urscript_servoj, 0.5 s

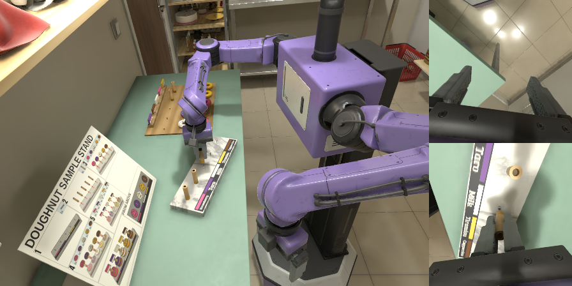R joints 91 24 86 101 -57 -105 -156, 451 -17 87, 0 -1 -100, 100 -6 0, 15. L joints 32 125 146 127 89 89 -172, 334 441 171, 0 0 -100, -34 94 0, 94. Torso joints 776. Base. Camera 472 741 780, -7 -76 -65, -98 18 -10
servoj([1.5920, 0.4161, 1.5057, 1.7636, -0.9872, -1.8338, -2.7256]) # right
rq_move(213) # right
servoj([0.5498, 2.1817, 2.5489, 2.2145, 1.5542, 1.5615, -3.0037]) # left
rq_move(0) # left
set_torso([0.776])
set_base([0.000, 0.000, 0.0000])

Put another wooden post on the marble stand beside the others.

servoj([1.5655, 0.4019, 1.5027, 1.7578, -1.0245, -1.8137, -2.7348]) # right
rq_move(229) # right
servoj([0.5488, 2.1789, 2.5445, 2.2161, 1.5519, 1.5561, -3.0000]) # left
set_torso([0.778])
set_base([0.000, 0.000, 0.0003])
